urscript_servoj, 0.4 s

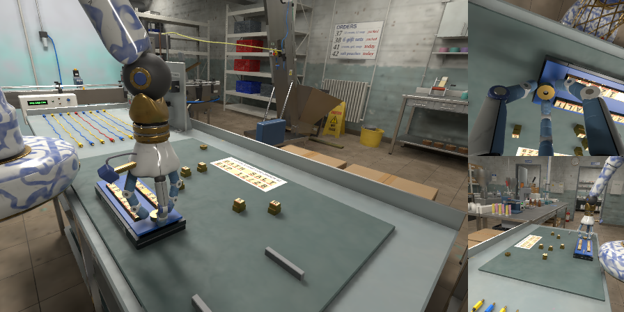R joints 60 29 12 124 -12 28 -119, 318 -289 65, 0 0 -100, 18 98 0, 35, tips 0 -25 147, 22 13 147, -22 13 146. Torso joints 589. Base. Camera 153 -697 346, 61 71 -35, 76 -64 4
servoj([1.0512, 0.5079, 0.2076, 2.1557, -0.2028, 0.4850, -2.0751])
rq_move(193)
set_thumb([0.000, -0.025, 0.147])
set_index([0.022, 0.013, 0.147])
set_middle([-0.022, 0.013, 0.146])
set_torso([0.589])
set_base([0.000, 0.000, 0.0000])

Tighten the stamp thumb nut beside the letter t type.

servoj([1.2409, 0.5479, 0.4310, 2.1610, -0.4559, 0.5052, -2.7493])
rq_move(215)
set_thumb([0.000, -0.020, 0.147])
set_index([0.017, 0.010, 0.147])
set_middle([-0.015, 0.009, 0.146])
set_base([0.000, 0.000, -0.0001])
